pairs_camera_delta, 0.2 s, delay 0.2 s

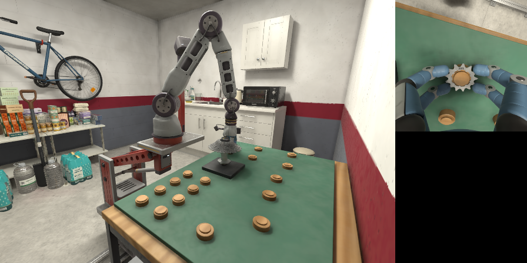R 174 108 966, 0 97 24, 36 -22 90, 38, tips 18 -27 131, 18 27 131, -18 27 131, -18 -27 131. Camera 359, 1 -97 -24

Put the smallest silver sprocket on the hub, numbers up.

position x=+0 y=+1 z=+0 grip=-2 thumb thumb_x=+0 thumb_y=-4 thumb_z=+2 index index_x=+0 index_y=-5 index_z=-3 middle middle_x=+0 middle_y=-5 middle_z=-3 ring ring_x=+0 ring_y=+5 ring_z=-3
